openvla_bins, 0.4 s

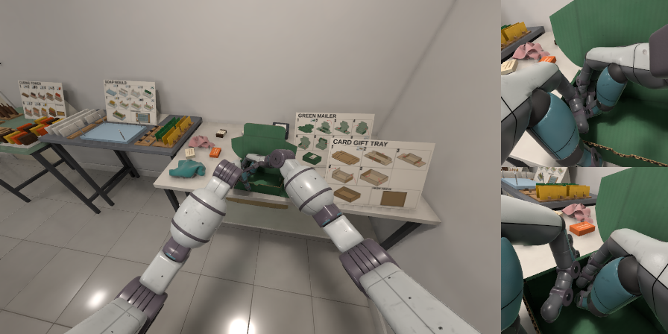R -31 38 884, -47 70 54, -42 -71 57, 7, tips 22 45 153, 30 73 156, 5 71 154. L -30 59 829, 33 55 77, 37 67 -64, 68, tips 20 -3 154, 29 -40 121, 4 -143 152. Base. Head 4 42. Camera 1432, 0 -74 -67

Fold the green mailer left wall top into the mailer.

129 140 139 128 128 128 22 128 128 128 128 126 127 128 128 128 128 128 128 128 128 128 113 128 128 128 128 128 128 131 131 128 128 128 128 128 128
